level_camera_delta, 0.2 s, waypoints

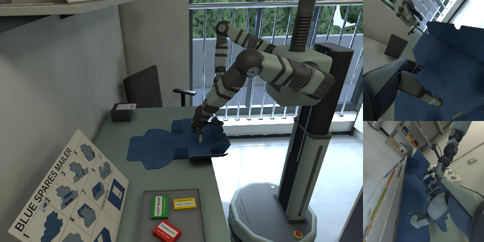R 160 595 1143, -12 97 -22, -36 -25 -90, 31, tips 13 9 91, 13 69 91, 5 37 63, -8 34 56. L 67 622 974, -8 100 -1, 12 0 -99, 81, tips 13 11 103, 17 -87 105, 3 -89 105, -11 -90 102. Base. Camera 693, -1 48 88, 100 2 0

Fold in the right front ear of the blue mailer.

R514516524492517502501t500499500i500501500m500499500r500500499 L498538516500500500500t501499501i500498499m500500500r500500500 B500500499
